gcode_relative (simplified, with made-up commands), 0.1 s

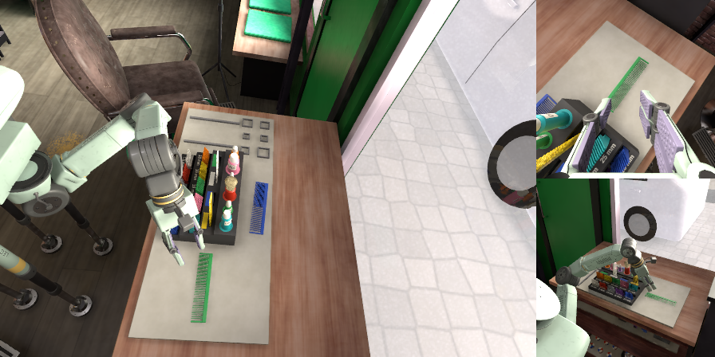R 679 -176 125, 28 -35 -89, -79 -62 0, 44. Base. Camera 767 -429 798, 11 57 -81, 99 4 16

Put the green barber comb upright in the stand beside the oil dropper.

G91 G1 X6.3 Y-19.2 Z-8.0 A4.0 B2.3 C-5.9 S44.1
